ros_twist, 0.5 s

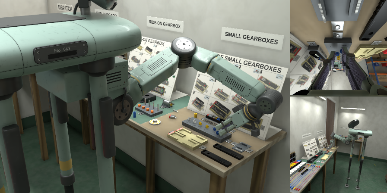R 660 -149 49, 1 71 -71, -100 1 0, 18. Base. Camera -285 -774 628, 60 71 -37, 76 -65 -1

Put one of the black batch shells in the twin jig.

twist: {linear: {x: -0.005, y: 0.059, z: 0.094}, angular: {x: -0.13, y: 0.01, z: 0.00}}
gripper: {position: 0.034}
cmd_vel: {linear: {x: 0.000, y: 0.000}, angular: {z: 0.000}}
